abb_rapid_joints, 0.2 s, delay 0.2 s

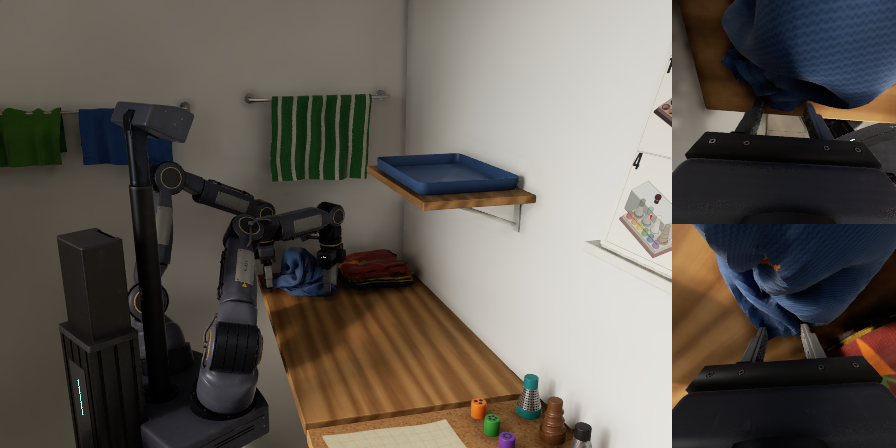R joints 127 -73 101 56 -130 -90 63, 566 1 28, 0 0 -100, 90 43 0, 48. L joints -25 22 -17 98 -14 62 -17, 461 177 26, 5 -3 -100, -53 -85 0, 58. Torso joints 359. Base. Camera -683 -1294 729, 67 69 -27, 71 -70 -1
T_ROB_R: MoveAbsJ [126.6,-73.3,100.5,56.2,-129.8,-90.4,63.0], vmax, fine, tool0;
T_ROB_R: g_MoveTo 47.7;
T_ROB_L: MoveAbsJ [-25.2,22.4,-17.4,97.5,-13.9,61.9,-16.6], vmax, fine, tool0;
T_ROB_L: g_MoveTo 58.5;
Set_torso [358.8];
Set_base [0.0,0.0,0.0];

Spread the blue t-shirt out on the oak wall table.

T_ROB_R: MoveAbsJ [126.2,-73.7,100.6,57.7,-129.3,-89.1,62.3], vmax, fine, tool0;
T_ROB_L: MoveAbsJ [-24.7,22.9,-17.5,98.5,-13.9,60.2,-16.8], vmax, fine, tool0;
